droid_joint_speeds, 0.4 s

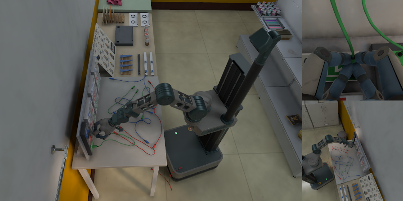R joints -42 53 46 88 2 2 -40, 796 -18 889, 68 -16 -71, 67 52 52, 5, tips 0 -16 155, 18 0 156, 0 8 153, -8 0 153. Torso joints 577. Base. Camera 750 764 2189, -23 -57 -79, -94 33 4

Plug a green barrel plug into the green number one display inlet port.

[-0.02, -0.09, 0.04, -0.07, 0.20, 0.04, -0.06, 1.00, 0.000, 0.000, 0.000, 0.000, 0.000, 0.000, 0.000, 0.000, 0.000, 0.000, 0.000, 0.000, 0.000, 0.000, 0.000, 0.000]
